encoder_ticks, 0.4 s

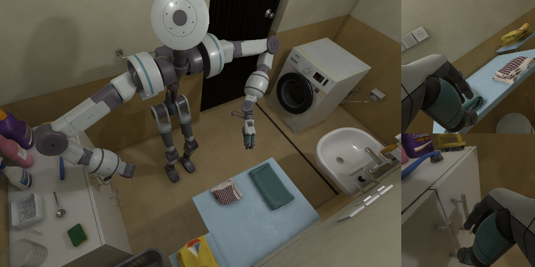R joints 65 80 -122 116 -120 84 73, 81 -603 734, -7 -63 -78, -99 11 0, 40, tips 21 28 154, 30 88 155, 6 89 155. L joints 27 85 -61 133 -50 -28 113, 467 265 912, 46 -25 -85, -76 39 -52, 24, tips 21 -36 153, 30 -80 154, 6 -81 154. Torso joints 534. Base. Camera 851 -450 2055, -45 36 -82, 55 83 6
2793,2963,659,3368,678,3006,2884,40,21,28,154,30,88,155,6,89,155,2356,3015,1349,3562,1475,1729,3334,24,21,-36,153,30,-80,154,6,-81,154,534,0,0,2048

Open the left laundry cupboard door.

2788,2961,659,3353,674,2996,2879,40,21,27,154,30,88,155,6,89,155,2356,3015,1349,3562,1475,1729,3334,24,21,-36,153,30,-81,154,6,-81,154,534,0,0,2048
